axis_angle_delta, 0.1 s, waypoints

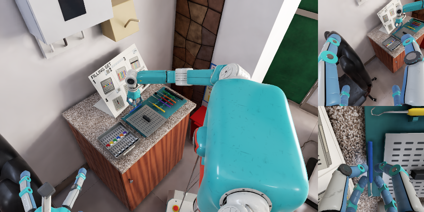R 530 -427 815, -1 0 -100, -24 97 0, 20, tips 0 -17 123, 17 0 123, 0 17 124, -17 0 123. L 442 330 1340, 47 -71 -52, -62 -69 38, 126, tips 0 73 123, 73 0 123, 0 -73 123, -73 0 123. Base. Camera 202 442 1792, 13 -66 -74, -98 -21 1

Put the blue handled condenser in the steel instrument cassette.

right position: 0.0 -0.1 -1.8; rotation: -0.85 -0.30 -0.42 0.1; gripper: 2.1; thumb: 0.0 0.0 0.0; index: -0.1 0.0 0.0; middle: 0.0 0.1 0.0; ring: 0.0 0.0 0.0
left position: 0.0 0.0 0.0; rotation: -0.51 0.86 0.08 0.1
base: -0.1 0.0 0.0
